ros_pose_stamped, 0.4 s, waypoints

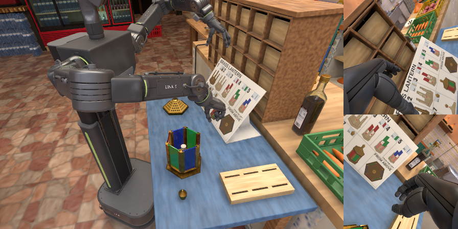R 560 -32 222, 0 0 -100, 73 68 1, 15, tips 12 26 105, 20 53 106, 6 53 105, -9 34 56, -18 33 50. L 477 338 386, 0 0 -100, -100 0 0, 81, tips 13 10 103, 18 -89 104, 3 -90 105, -11 -90 102, -24 -88 86. Base. Camera 668 -612 683, -35 72 -60, 92 40 -6
right_pose: {position: {x: 0.5603, y: -0.0318, z: 0.2224}, orientation: {x: 0.401, y: 0.916, z: 0.003, w: 0.001}}
right_gripper: {position: 0.0151}
right_thumb: {thumb_x: 0.0123, thumb_y: 0.0258, thumb_z: 0.1049}
right_index: {index_x: 0.0196, index_y: 0.0534, index_z: 0.1056}
right_middle: {middle_x: 0.0056, middle_y: 0.0535, middle_z: 0.1052}
right_ring: {ring_x: -0.0086, ring_y: 0.0336, ring_z: 0.0556}
right_little: {little_x: -0.0176, little_y: 0.0330, little_z: 0.0499}
left_pose: {position: {x: 0.4773, y: 0.3380, z: 0.3864}, orientation: {x: 0.707, y: -0.707, z: 0.000, w: 0.001}}
left_gripper: {position: 0.0806}
left_thumb: {thumb_x: 0.0126, thumb_y: 0.0103, thumb_z: 0.1033}
left_index: {index_x: 0.0177, index_y: -0.0890, index_z: 0.1043}
left_middle: {middle_x: 0.0033, middle_y: -0.0895, middle_z: 0.1052}
left_ring: {ring_x: -0.0106, ring_y: -0.0901, ring_z: 0.1021}
left_little: {little_x: -0.0237, little_y: -0.0879, little_z: 0.0857}
base: {forward: 0.0000, left: 0.0000, turn_left: 0.000}

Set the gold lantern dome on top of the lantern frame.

right_pose: {position: {x: 0.5559, y: -0.0269, z: 0.2209}, orientation: {x: 0.401, y: 0.916, z: 0.003, w: 0.001}}
right_gripper: {position: 0.0175}
right_thumb: {thumb_x: 0.0123, thumb_y: 0.0232, thumb_z: 0.1049}
right_index: {index_x: 0.0196, index_y: 0.0554, index_z: 0.1056}
right_middle: {middle_x: 0.0056, middle_y: 0.0555, middle_z: 0.1052}
right_ring: {ring_x: -0.0087, ring_y: 0.0345, ring_z: 0.0549}
right_little: {little_x: -0.0180, little_y: 0.0331, little_z: 0.0491}
left_pose: {position: {x: 0.4776, y: 0.3379, z: 0.3862}, orientation: {x: 0.708, y: -0.707, z: 0.000, w: 0.001}}
base: {forward: 0.0000, left: 0.0001, turn_left: 0.000}
